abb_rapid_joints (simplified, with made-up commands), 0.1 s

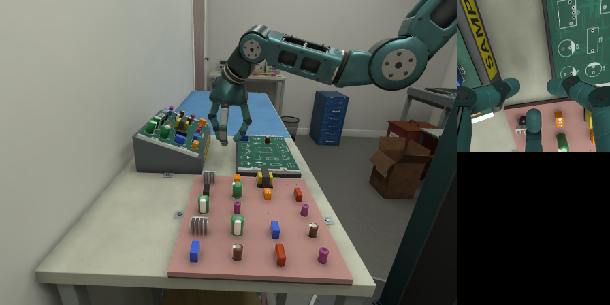R joints 42 23 80 -17 -65 -154, 433 -353 865, 2 -2 -100, -41 91 -2, 35, tips 0 -26 153, 22 13 152, -23 13 152. Torso joints 735. Base. Camera 696 234 1100, -38 -83 -40, -91 41 3
MoveAbsJ [41.7,23.0,80.2,-16.9,-65.3,-153.9], v10, fine, tool0;
g_MoveTo 35.3;
Set_thumb [0.0,-26.2,152.7];
Set_index [22.3,12.8,152.3];
Set_middle [-22.5,13.0,152.4];
Set_torso [735.2];
Set_base [0.0,0.0,0.0];

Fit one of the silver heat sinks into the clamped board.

MoveAbsJ [35.7,24.2,77.5,-17.3,-64.7,-152.8], v400, fine, tool0;
g_MoveTo 35.1;
Set_thumb [0.0,-25.4,152.4];
Set_index [21.8,12.8,152.3];
Set_middle [-22.2,12.7,152.4];
